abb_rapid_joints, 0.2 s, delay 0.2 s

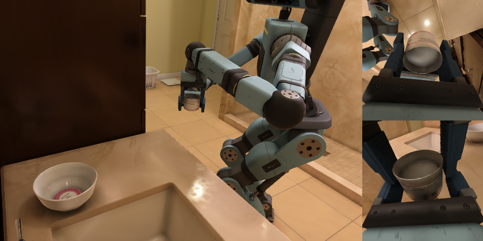R joints 52 -17 -81 72 -63 18 -67, 389 424 993, -18 98 0, 98 18 0, 78. L joints 28 79 -24 133 86 -99 -33, 390 421 1027, 0 0 -100, 98 17 0, 62. Torso joints 289. Camera 245 1368 1396, 17 -88 -44, -97 -22 6
T_ROB_R: MoveAbsJ [51.6,-17.3,-80.6,72.2,-63.2,17.5,-67.3], vmax, fine, tool0;
T_ROB_R: g_MoveTo 78.3;
T_ROB_L: MoveAbsJ [27.7,79.2,-24.0,132.5,86.0,-99.5,-33.0], vmax, fine, tool0;
T_ROB_L: g_MoveTo 62.5;
Set_torso [288.7];

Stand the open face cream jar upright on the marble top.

T_ROB_R: MoveAbsJ [51.7,-16.2,-80.8,73.4,-63.3,17.3,-66.9], vmax, fine, tool0;
T_ROB_R: g_MoveTo 93.7;
T_ROB_L: MoveAbsJ [26.4,81.4,-23.4,132.4,86.7,-97.6,-34.2], vmax, fine, tool0;
T_ROB_L: g_MoveTo 52.6;
